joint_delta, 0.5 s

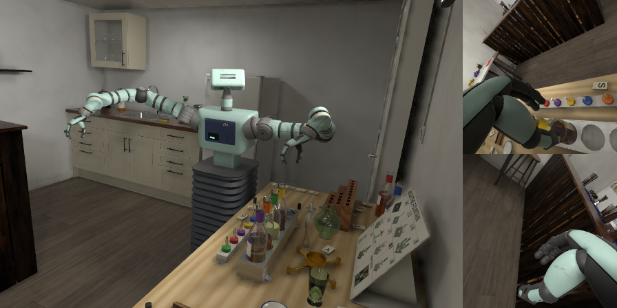R joints 112 99 -118 76 -100 56 -165, 511 -611 1093, 0 0 -100, 87 -50 0, 44, tips 12 11 104, 18 68 105, 3 68 106. L joints -12 92 37 95 150 -99 -12, 375 474 1129, 0 0 -100, -67 74 0, 44, tips 13 -11 104, 18 -68 106, 4 -67 106. Torso joints 268. Base. Camera 1546 744 1448, -88 -40 -25, -43 90 6

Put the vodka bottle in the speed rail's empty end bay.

R499499500499501499500501t500500500m500501500 L368370725527422405648501t500500500i500500500m500500500 B500500500
